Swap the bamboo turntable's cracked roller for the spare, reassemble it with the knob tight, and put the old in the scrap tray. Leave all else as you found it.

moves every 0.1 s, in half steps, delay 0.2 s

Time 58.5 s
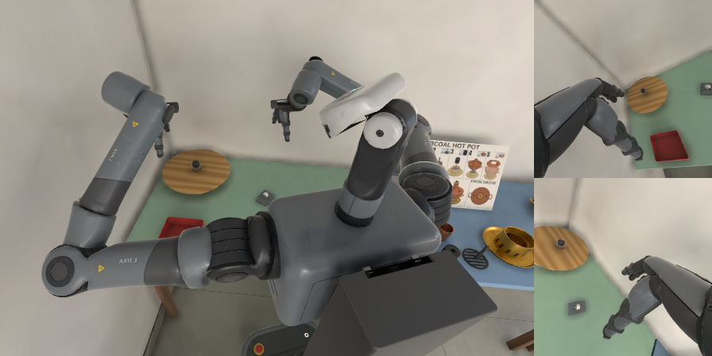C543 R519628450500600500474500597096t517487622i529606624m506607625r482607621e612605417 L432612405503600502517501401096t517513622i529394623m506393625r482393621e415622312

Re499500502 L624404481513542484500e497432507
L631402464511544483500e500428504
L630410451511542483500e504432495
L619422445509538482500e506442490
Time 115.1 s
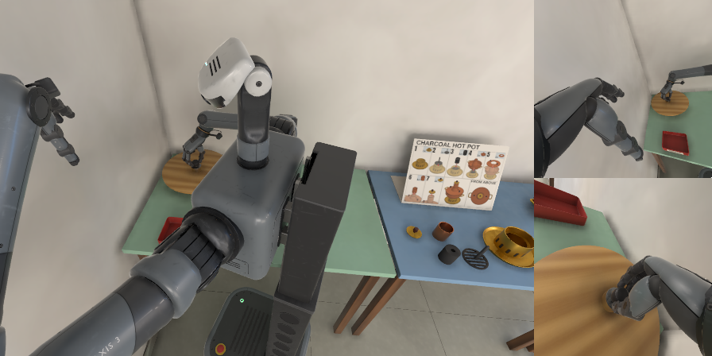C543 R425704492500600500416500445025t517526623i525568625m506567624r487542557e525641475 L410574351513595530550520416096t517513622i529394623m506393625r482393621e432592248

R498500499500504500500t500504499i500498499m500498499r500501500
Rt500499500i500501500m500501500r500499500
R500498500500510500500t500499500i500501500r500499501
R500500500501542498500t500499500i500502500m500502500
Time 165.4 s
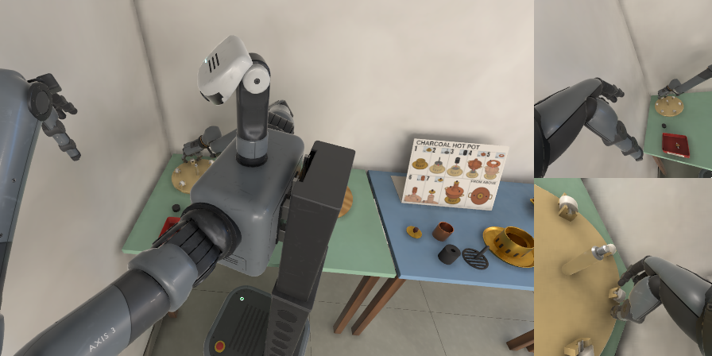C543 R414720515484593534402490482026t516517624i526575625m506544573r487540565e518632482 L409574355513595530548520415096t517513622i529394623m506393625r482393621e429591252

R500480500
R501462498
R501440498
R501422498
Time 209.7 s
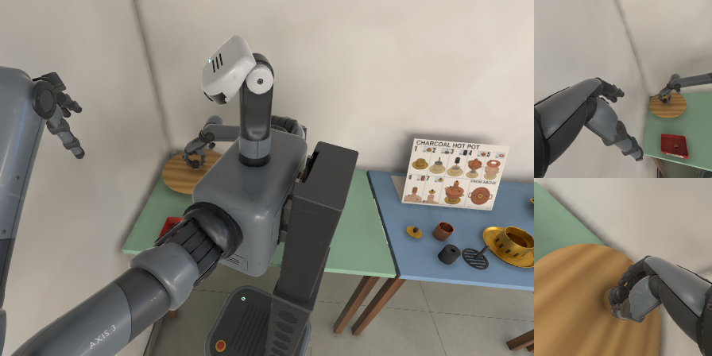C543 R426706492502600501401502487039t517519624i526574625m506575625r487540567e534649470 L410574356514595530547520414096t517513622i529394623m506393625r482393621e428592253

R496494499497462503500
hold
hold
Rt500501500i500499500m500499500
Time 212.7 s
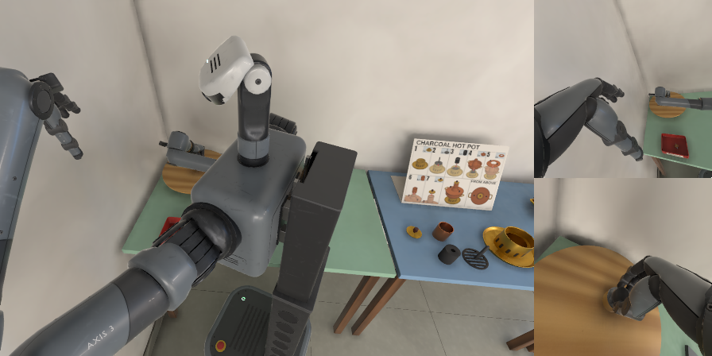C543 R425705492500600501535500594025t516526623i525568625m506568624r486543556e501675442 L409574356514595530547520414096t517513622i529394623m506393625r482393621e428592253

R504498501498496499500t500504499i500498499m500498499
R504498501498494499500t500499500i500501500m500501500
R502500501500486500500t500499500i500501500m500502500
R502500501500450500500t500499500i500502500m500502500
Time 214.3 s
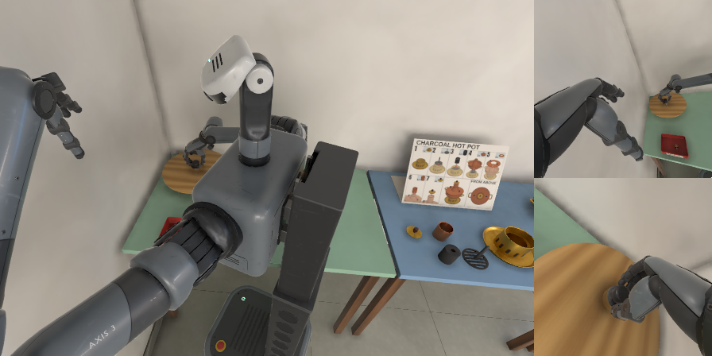C543 R426706492501600501400502495039t517519624i526574625m506575624r487540566e534646472 L410574356514594530547520414096t517513622i529394623m506393625r482393621e428592253

R497494497497464503500
hold
hold
Rt500501500i500499500
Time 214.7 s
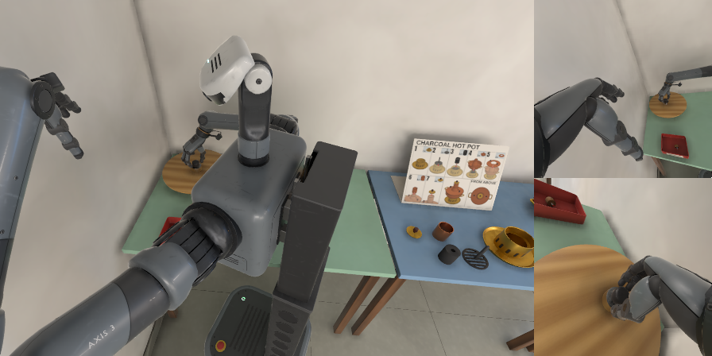C543 R425705492500600500416500446039t517519624i526574625m506575624r487540566e525642477 L410574356514595530547520414096t517513622i529394623m506393625r482393621e428592253

R500500500t500505500i500495500m500495500
hold
Rt500505500i499495500m500495500
Rt500504500i499495500m500495500
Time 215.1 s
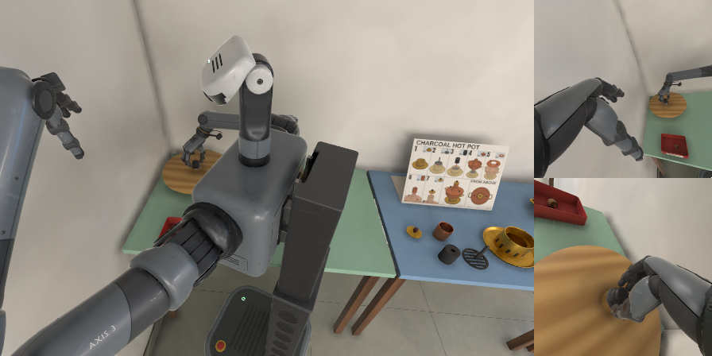C543 R425705492500600500416500445037t517520624i526573625m506574624r487540566e525642477 L410574356514595530547520414096t517513622i529394623m506393625r482393621e428592253

Rt500504500i500495500m500495500
Rt500504499i500497499m500498499
Rt501512497i500494498m500496498r500500498
Rt502519494i499491497m500493496r500500497
R502500501501526498500t502519495m500492497
R500502500501568498500t502519494i499489497m500491497r500500497e547514480
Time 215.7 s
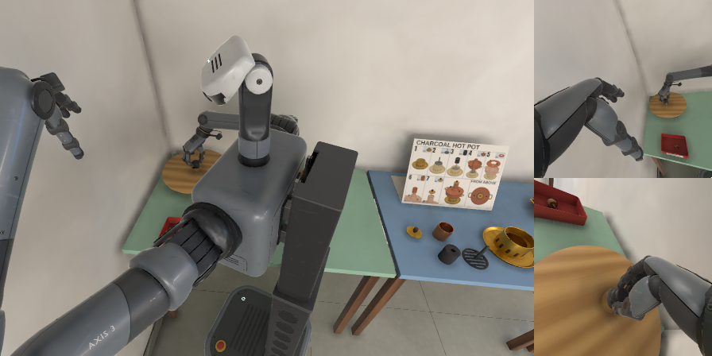C543 R425705492500600500416500445027t517525624i525568625m506568624r487540566e525642477 L410574356514595530547520414096t517513622i529394623m506393625r482393621e428592253

R500500500502594501500t502518495r500500497e556536462
R500500500501600503500
R500500500501602503500r500500497e522568440
R500500500502608501500
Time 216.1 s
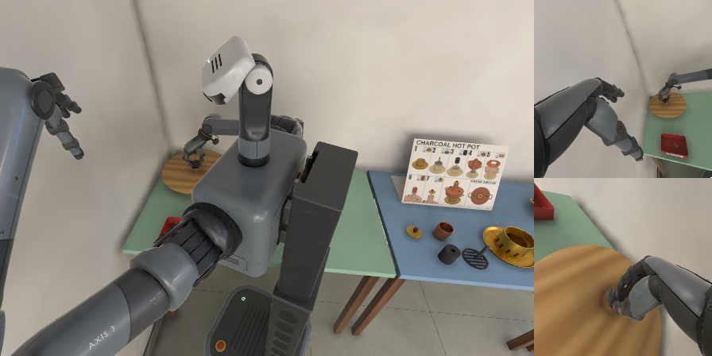C543 R425705492501600500401501484025t517526623i525568624m506568624r487540562e533646473 L410574356514594530547520414096t517513622i529394623m506393625r482393621e428592253

R499500502502612501500
R499500502503612499500r500501498
R499500502503612499500
R501500503503612499500
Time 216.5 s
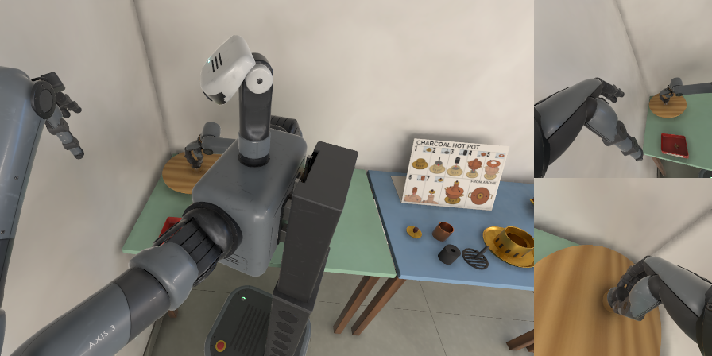C543 R425705492500600499419501559025t517526623i525568624m506568624r487540559e533662459 L410574356514595530547520414096t517513622i529394623m506393625r482393621e428592253

R501500503502612501500t502519495r500501499
R501500503503614499500e390522462
R501500503503598499500
R502500501503556499500r500501499
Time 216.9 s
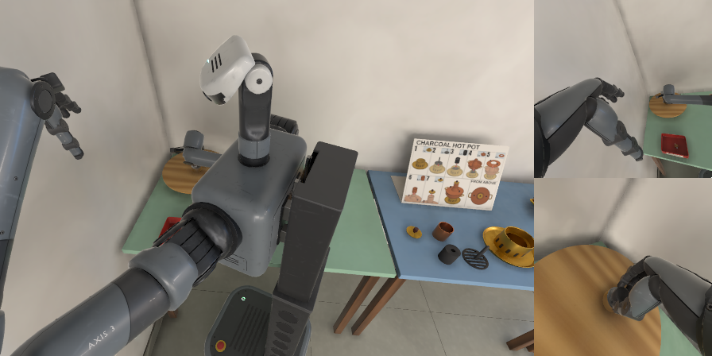C543 R425705492499600499489501599025t517526623i525568624m506567624r487541558e515674446 L410574356514595530547520414096t517513622i529394623m506393625r482393621e428592253

hold
hold
hold
Rt501513497i500494499m500495499
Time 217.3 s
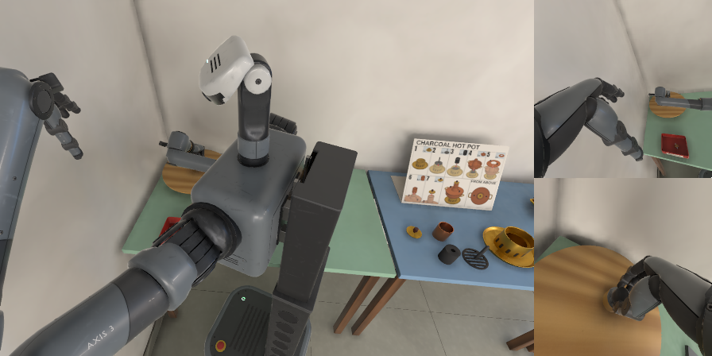C543 R425705492500600500535500594025t517526623i525567624m506567624r486543557e501675442 L409574356514595530547520414096t517513622i529394623m506393625r482393621e428592253

R504500501500496500500t500503500i500498500m500499500
R504500501500494500500t500499500i500501500m500501500
R504500501498486499500t500499500i500501500m500501500
R502500501498450499500t500499500i500502500m500502500
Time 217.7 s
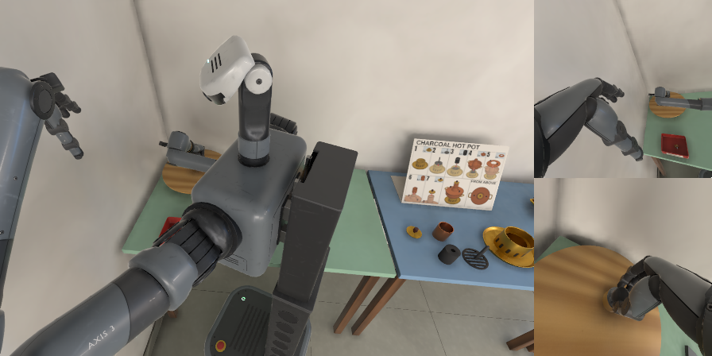C543 R425705492500600500534500594026t517525624i525568625m506568624r486543556e501675442 L410574356514594530547520414096t517513622i529394623m506393625r482393621e428592253

R502500501500410500500t499498500i500503500m500503500
R502500501500392500500t499495500i500505500m500506500r500499503e612478543
R503500499500386500500t499496499m500504500r500498506
R501500498498386499500m500503500r500497507
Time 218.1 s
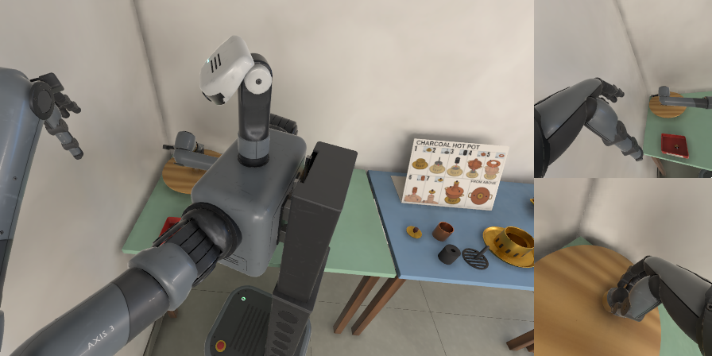C543 R425705493500600500501500600031t517522624i526570625m506570624r486543556e511674445 L409574356514594530547520414096t517513622i529394623m506393625r482393621e428592253

R499498497497388501500t500499500r500499506
R497498497497388501500t500501500r500500504e563422569
R499496497499388502500r500500503
R501496498499390502500r500500502
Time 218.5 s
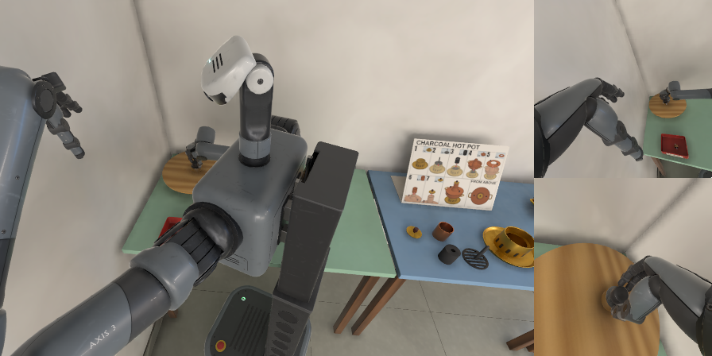C543 R425706493501600500427501568039t516518623i526574625m506574624r487540564e531665456 L410574356514594530546520414096t517513622i529394623m506393625r482393621e428592253

R500498500497394501500e488418566
R500498500497398501500
R498496499497400501500
R498494499497424503500
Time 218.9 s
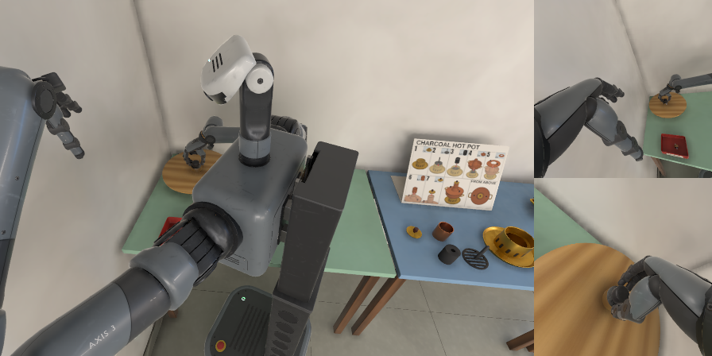C543 R426706493502600501400502495039t516519623i526574625m506574624r487540567e534646472 L410574356514594530547520414096t517513622i529394623m506393625r482393621e428592253

R497496497497462503500
hold
hold
Ri500499500
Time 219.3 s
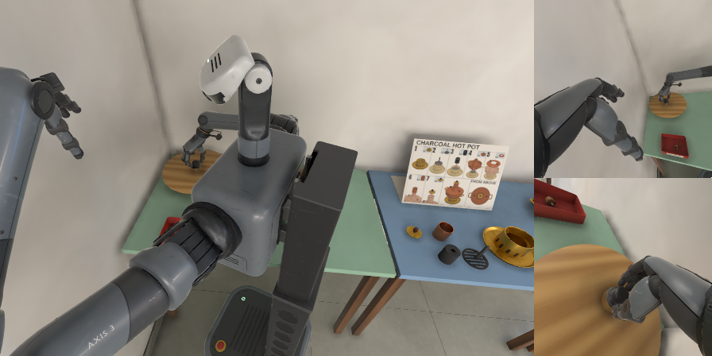C543 R425705492500600500416500445039t516519623i526574625m506574624r487540567e525642476 L410574356514595530547520414096t517513622i529394623m506393625r482393621e428592253

R500498500t500504500i499495500m500495500
hold
Rt500504500i499495500m500495500
Rt500504500i499495500m500495500
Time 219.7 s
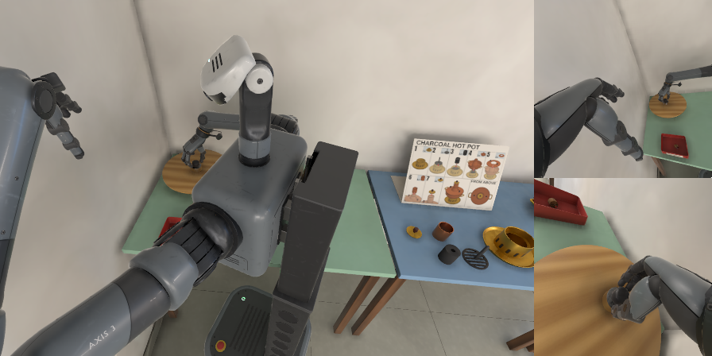C543 R425705492500600500416500445037t516520623i526573625m506574624r487540567e525642477 L410574356514595530547520414096t517513622i529394623m506393625r482393621e428592253

Ri500499500m500495500
Rt500504500m500499500
Rt501504499i500496499m500498499
Rt501512498i499491498m500495498r500500497
Rt502518495i499488497m500491496
Rt502518495m500491496r500500497
R502500501500528500500t502519495i499488497m500490497r500500497
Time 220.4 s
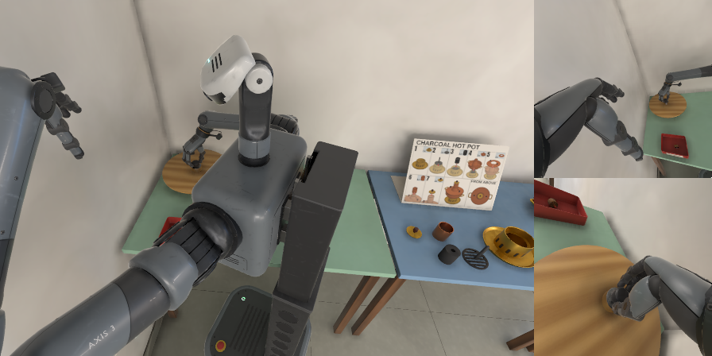C543 R425705492500600500416500445027t517525623i525568625m506568625r487540566e525642477 L410574356514595530547520414096t517513622i529394623m506393625r482393621e428592253

R500500500501568498500r500500497e548520476
R503500499503592499500r500500497e555542460
R502500501502602501500i499488497r500500497
R500500500501604503500e525568439
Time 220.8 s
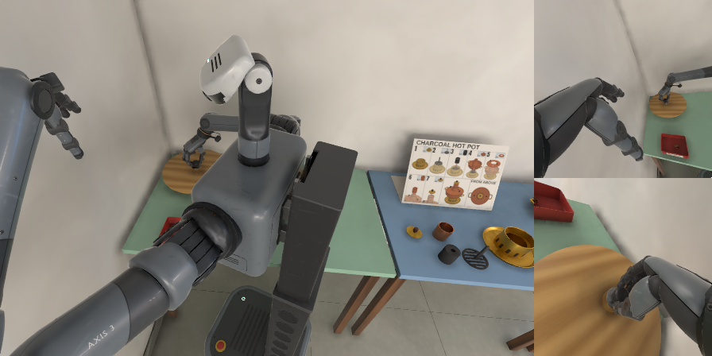C543 R425705492501600500406501466025t516526623i525568625m506567624r487540562e530644475 L410574356514595530547520414096t517513622i529394623m506393625r482393621e428592253

R500500500501608503500m500490496r500501497
R500500500502612501500
R502500501503614499500
R501500503503614499500r500501499
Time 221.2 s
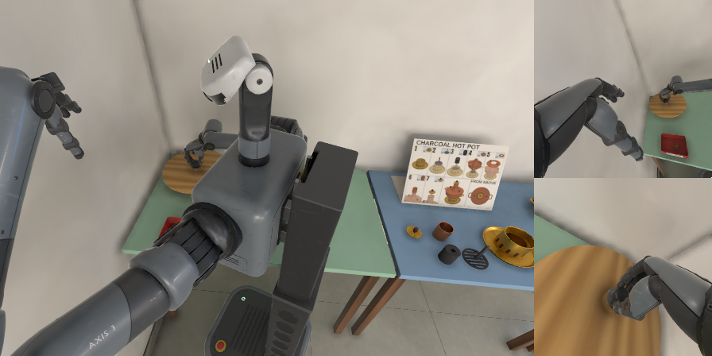C543 R425705492500600499409500540025t516526623i525568625m506567625r487541559e535658462 L410574356514595530547520414096t517513622i529394623m506393625r482393621e428592253

R501500503503612499500
R502500501502612501500
R502500501502612501500e390520462
R502498501501598498500
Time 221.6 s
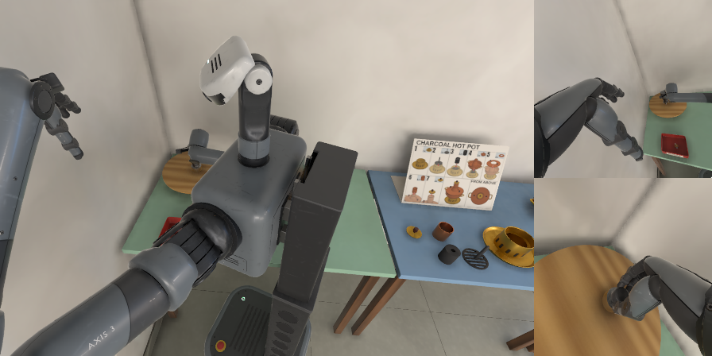C543 R425705492500600499469501595025t517525623i525568625m506567624r487542557e520672448 L410574356514595530547520414096t517513622i529394623m506393625r482393621e428592253

R502498501501556498500
hold
hold
hold
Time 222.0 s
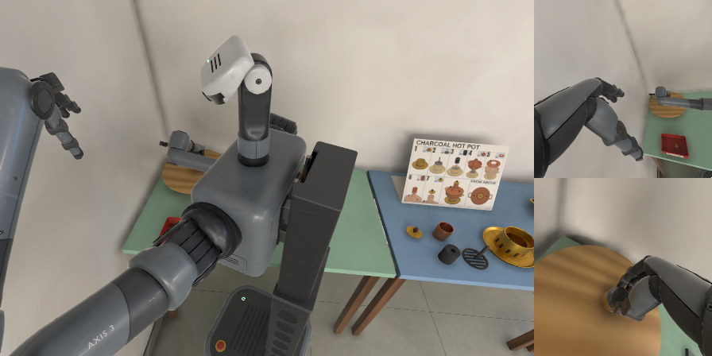C543 R425705492500600500534500594025t516525623i525567625m506567624r487542557e501675441 L409574356514595530547520414096t517513622i529394623m506393625r482393621e428592253

R502498501501498498500t501513497i499492498m500494498
R502498501501496498500t500503500i500498500m500499500
R504498501500494500500t500499500i500501500m500501500
R502500501500486500500t500499500i500502500m500502500
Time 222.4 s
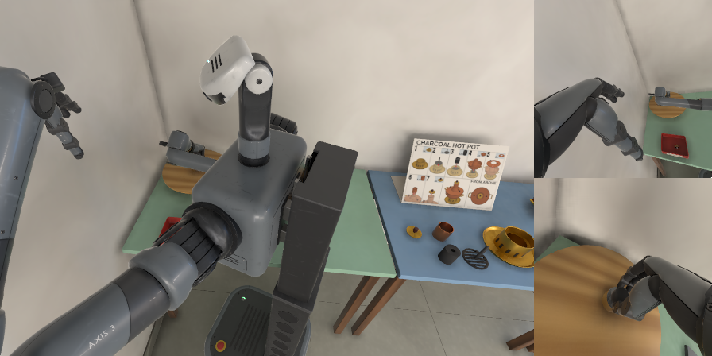C543 R425705492500600500535500594025t517525624i525567625m506566624r487542557e501675441 L410574356514595530547520414096t517513622i529394623m506393625r482393621e428592253

R502500501500450500500t500499500i500502500m500502500
R502500501500412500500t500498500i500503500m500503500
R503500499500392500500t500495500i501506500m500506500r500499502e611478541
R503500499498386499500r500499505
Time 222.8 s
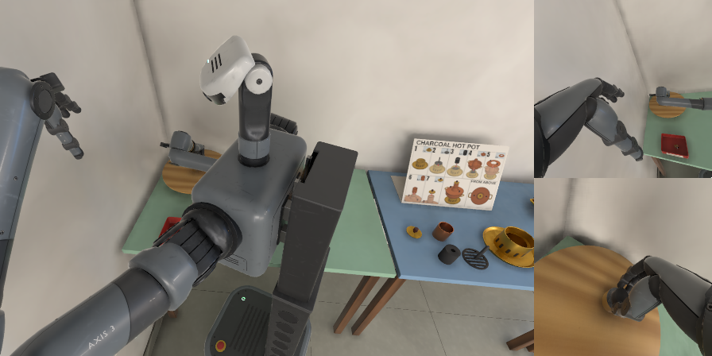C543 R425705492500600500519500598030t517522624i526569625m506568625r487542557e506675443 L410574356514594530547520414096t517513622i529394623m506393625r482393621e428592253

R501500498497388501500t500498500r500499505
R499498497497388501500i500501500r500499506
R499498497497386501500r500499505e564424571
R499498497497388501500t500501500
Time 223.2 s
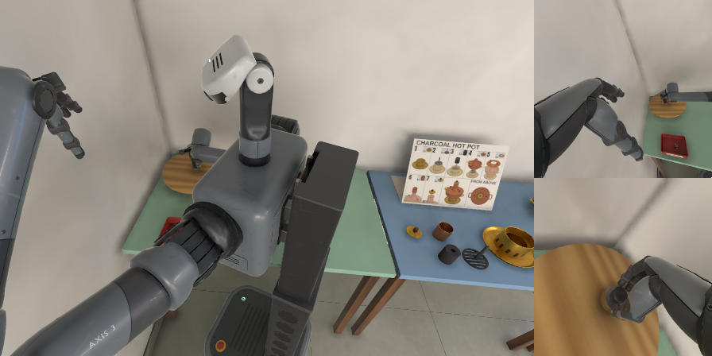C543 R426705493501600500443500582040t517518624i526575625m506574625r487541561e527668452 L410574356514594530546520414096t517513622i529394623m506393625r482393621e428592253

R500496500499392502500r500500502
R500496500497396501500r500500501
R500498500497398501500r500500501e465444550
R498498499497400501500
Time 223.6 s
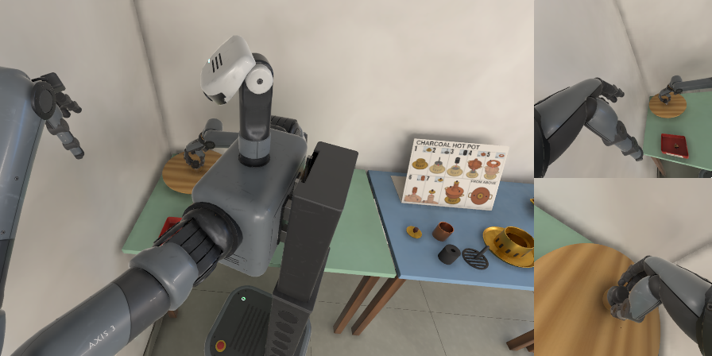C543 R425705492501600501401501514039t517519624i526575625m506574625r487540566e535651468 L410574356514594530547520414096t517513622i529394623m506393625r482393621e428592253

R496496499497424503500
R496494499497464503500
hold
hold
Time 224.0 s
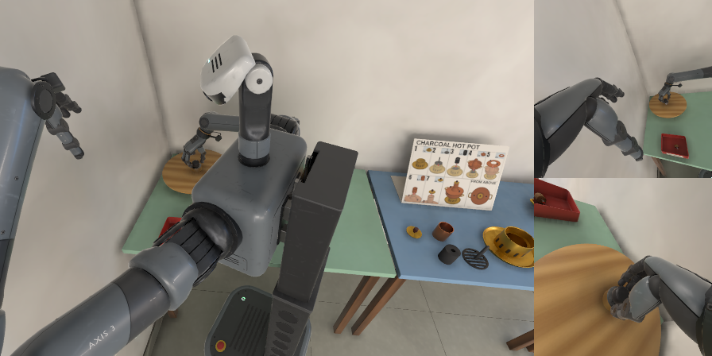C543 R425705492500600501414501449039t517519624i526575625m506574625r487540567e526643476 L410574356514595530547520414096t517513622i529394623m506393625r482393621e428592253

Rt500501500i500498500m500499500
Rt500506500i499493500m500495500
hold
Rt500506500i499493500m500495500
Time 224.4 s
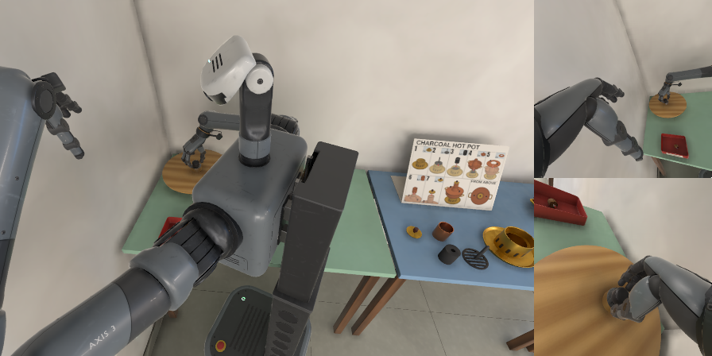C543 R425705492500600500416500445039t517519624i526575625m506574625r487540567e525643476 L410574356514595530547520414096t517513622i529394623m506393625r482393621e428592253

Rt500501500i500497500m500495500
Rt500505499i500495499m500498500
Rt501512497i499492498m500496498r500500498
Rt502520495i499489497m500493497r500500497
Rt502520494i499488497m500492497
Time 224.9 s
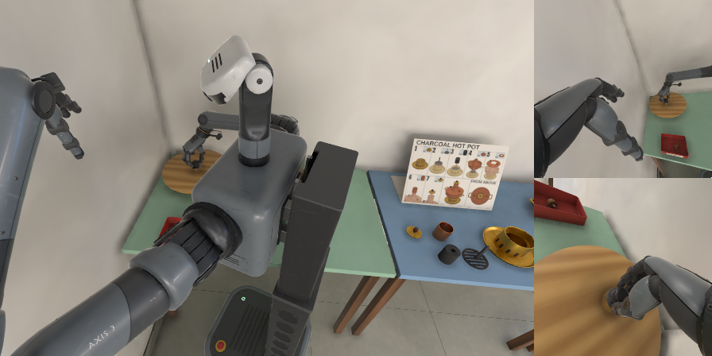C543 R425705492500600500416500446028t517524624i525569625m506568625r487540567e525643476 L410574356514595530547520414096t517513622i529394623m506393625r482393621e428592253

R502500501500526500500t502521494i499487496m500491497r500500497
R500500500501566498500r500500497e546518478
R500500500503592499500t502517496i499488497m500492498e553540459
R500500500502602501500t502519495m500492497r500500497
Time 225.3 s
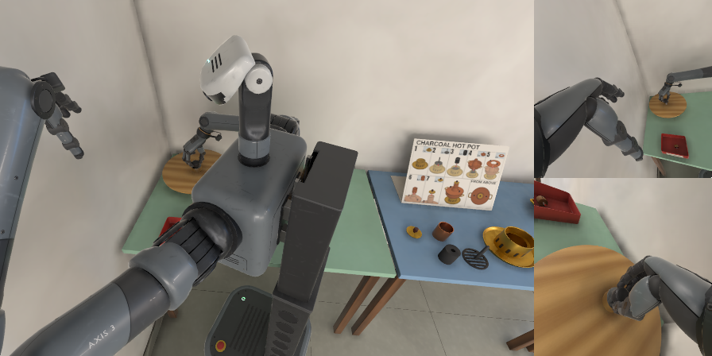C543 R425705492500600500409500458026t517526623i525568625m506568624r487540563e527643476 L410574356514595530547520414096t517513622i529394623m506393625r482393621e428592253

R500500500501604503500t502520494i499487496m500491497e525566439
R500500500501606503500r500501497
R500500500502612501500
R501500503503614499500
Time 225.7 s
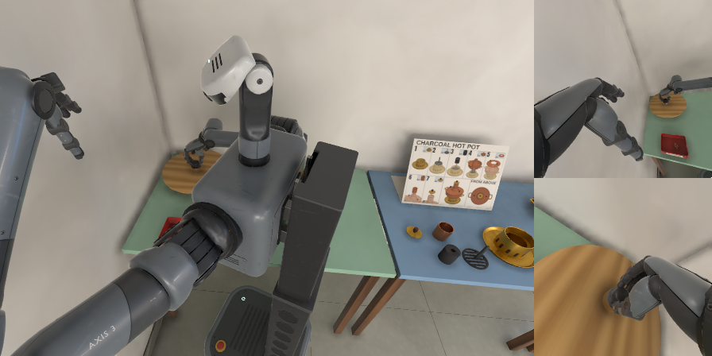C543 R425705492500600499405500531026t516526623i525568625m506568624r487540560e535654466 L410574356514595530547520414096t517513622i529394623m506393625r482393621e428592253

R501500503503612499500i499487497r500501499
R501500503503612499500
R501500503502612501500
R501500503503612499500t503520494m500492497r500501499e390520462
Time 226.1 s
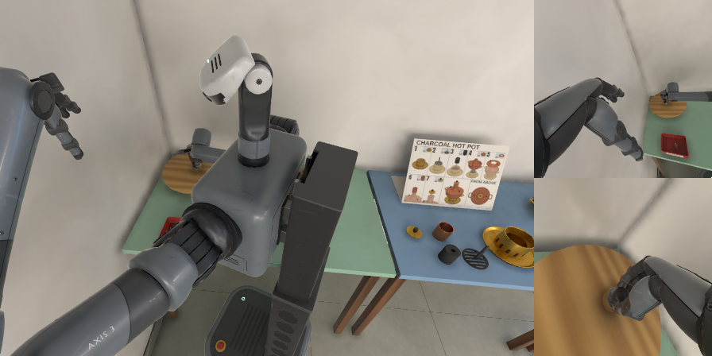C543 R425705492500600499459501591026t517526623i525568625m506568624r487541558e525670450 L410574356514595530547520414096t517513622i529394623m506393625r482393621e428592253

R502498501503598499500
R502498501501556498500
R503498499501518498500t502520495
R504498500t502515496i499490497m500495498
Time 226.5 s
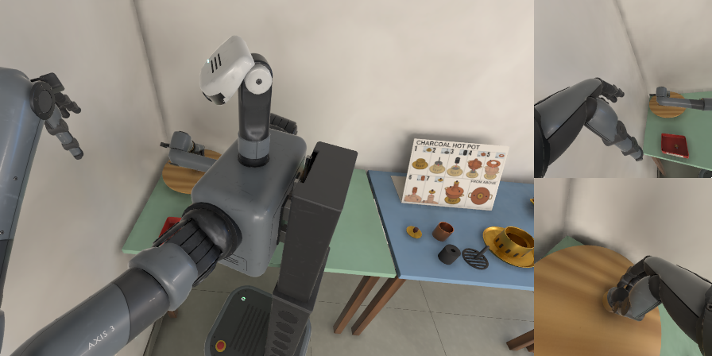C543 R425705492500600500532500595025t517525623i525568625m506567624r486543557e503675441 L409574356514595530547520414096t517513622i529394623m506393625r482393621e428592253

Rt502517496i499489497m500494498
Rt501512497i499493498m500496498
R502500501500496500500t500503500i500498500m500499500
Rt499500500i500501500m500501500
